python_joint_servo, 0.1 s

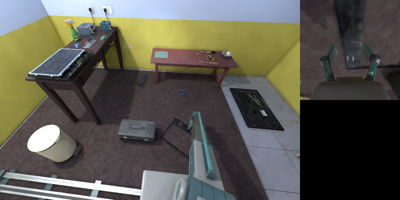R joints 18 54 249 242 0 -54 -73, 784 -238 96, 0 0 -100, -82 57 0, 76. Torso joints 388. Base. Head 6 49. Camera 33 178 1375, 66 7 -75, 10 -100 0
arm.servo_j([0.312, 0.948, 0.249, 0.242, -0.006, -0.950, -1.270])
arm.gripper.move(0.076)
torso.move(0.388)
base.move(0.000, 0.000, 0.000)
head.move(0.099, 0.852)

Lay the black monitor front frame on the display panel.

arm.servo_j([0.316, 0.909, 0.260, 0.253, -0.006, -0.911, -1.291])
arm.gripper.move(0.096)
